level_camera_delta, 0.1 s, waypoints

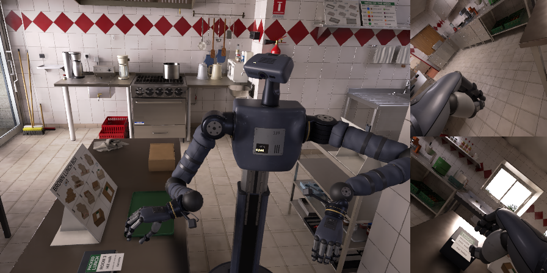R -206 680 750, -54 82 -18, -78 -57 -26, 31, tips 15 24 124, 21 70 126, 4 70 125, -12 71 122, -28 73 109. L 382 697 707, -10 98 -15, 54 17 83, 0, tips 15 -43 123, 22 -52 126, 4 -51 125, -13 -51 122, -28 -53 110. Base. Camera 1740, 1 38 93, 100 -3 0

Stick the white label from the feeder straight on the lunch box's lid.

R500530500494501518499t501502500i500498500m500500500r500498500l500499500 L500499501499501501500t500498500i500503499m500500500r500500500l500500500 B501500500
